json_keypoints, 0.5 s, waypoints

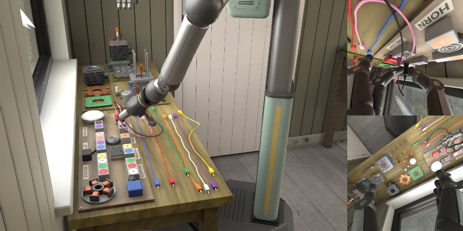R 546 40 454, 0 0 -100, 0 100 0, 126, tips 0 -75 145, 23 74 147, 0 74 147, -23 74 147. L 465 392 81, 68 -34 -65, 44 90 -2, 6, tips 0 14 144, 23 -76 146, 0 -9 147, -23 -76 145. Base. Camera -32 1587 686, 22 -88 -43, -97 -24 -1
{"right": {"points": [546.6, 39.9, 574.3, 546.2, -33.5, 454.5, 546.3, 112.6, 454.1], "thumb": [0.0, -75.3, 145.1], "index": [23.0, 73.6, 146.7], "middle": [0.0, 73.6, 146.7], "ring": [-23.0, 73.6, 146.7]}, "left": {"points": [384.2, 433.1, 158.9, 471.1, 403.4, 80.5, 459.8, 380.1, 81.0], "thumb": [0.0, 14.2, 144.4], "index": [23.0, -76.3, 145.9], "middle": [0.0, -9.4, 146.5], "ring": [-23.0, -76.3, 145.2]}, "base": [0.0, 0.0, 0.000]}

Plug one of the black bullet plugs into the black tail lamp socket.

{"right": {"points": [546.3, 40.0, 574.4, 545.9, -33.4, 454.6, 546.0, 112.7, 454.2]}, "left": {"points": [386.7, 436.0, 153.5, 470.6, 401.0, 74.5, 461.9, 383.0, 75.7], "thumb": [0.0, 3.2, 139.9], "index": [23.0, -76.3, 146.0], "middle": [0.0, 9.7, 137.3], "ring": [-23.0, -76.4, 145.7]}, "base": [-0.3, -0.2, 0.000]}
